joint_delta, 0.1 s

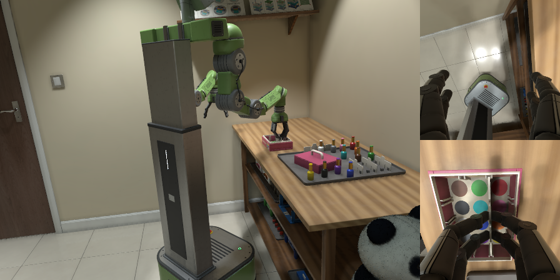R joints -8 -5 59 48 45 -126 90, 527 -134 55, 1 0 -100, 80 -60 0, 0, tips 18 -6 146, 18 7 146, -18 7 146, -18 -6 146. L joints 20 -15 78 50 119 149 -133, 473 342 146, 0 0 -100, 62 -79 0, 126, tips 18 74 147, 18 -74 147, -18 -74 147, -18 74 147. Torso joints 682. Base. Camera -961 -1215 581, 63 72 -27, 74 -67 -8

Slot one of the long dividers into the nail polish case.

R501500500499500500500500t500501500i500499500m500499500r500501500 L500501500500500500500500 B500500500
